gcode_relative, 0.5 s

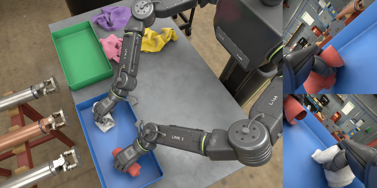R 683 -27 858, 29 8 -95, 92 24 30, 24, tips 13 18 105, 17 54 105, 4 56 105, -11 50 102, -24 52 92. L 684 169 858, 30 4 -95, -94 -13 -30, 15, tips 14 -23 104, 18 -52 106, 3 -51 106, -11 -46 103, -23 -47 92. Base. Camera 653 347 1679, -18 -45 -88, -90 43 -3

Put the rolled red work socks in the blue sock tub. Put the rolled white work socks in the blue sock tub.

T1 G91 G1 X-14.8 Y-3.6 Z-11.3 A-3.7 B14.5 C-0.5 S22.6
T2 G91 G1 X-15.0 Y-1.9 Z-11.0 A-2.0 B14.7 C-0.1 S12.2
T2 M100 (ring) -0.2 1.0 0.5
